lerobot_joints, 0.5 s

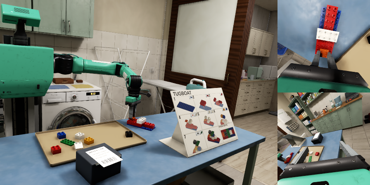R joints 40 65 -38 136 35 -43 -116, 569 -208 227, 83 48 -27, 39 -86 -33, 110. L joints 74 79 -79 103 -94 86 49, 510 512 53, 0 0 -100, 43 -90 0, 25. Torso joints 590. Base. Camera 1438 -189 431, -77 61 -20, 61 79 8
{"right_j1.pos": 40.1, "right_j2.pos": 65.1, "right_j3.pos": -38.2, "right_j4.pos": 135.6, "right_j5.pos": 35.4, "right_j6.pos": -43.4, "right_j7.pos": -116.1, "right_grip.pos": 100, "left_j1.pos": 73.8, "left_j2.pos": 79.4, "left_j3.pos": -78.6, "left_j4.pos": 102.9, "left_j5.pos": -94.1, "left_j6.pos": 86.3, "left_j7.pos": 48.9, "left_grip.pos": 23, "t1.pos": 590.2, "forward.pos": 0.0, "left.pos": 0.0, "turn_left.pos": 0.0}

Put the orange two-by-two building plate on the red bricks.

{"right_j1.pos": 40.2, "right_j2.pos": 65.0, "right_j3.pos": -38.3, "right_j4.pos": 135.5, "right_j5.pos": 35.5, "right_j6.pos": -43.5, "right_j7.pos": -116.1, "right_grip.pos": 100, "left_j1.pos": 72.8, "left_j2.pos": 79.2, "left_j3.pos": -79.0, "left_j4.pos": 102.6, "left_j5.pos": -94.6, "left_j6.pos": 84.9, "left_j7.pos": 48.8, "left_grip.pos": 0, "t1.pos": 590.1, "forward.pos": -0.1, "left.pos": 0.0, "turn_left.pos": 0.0}
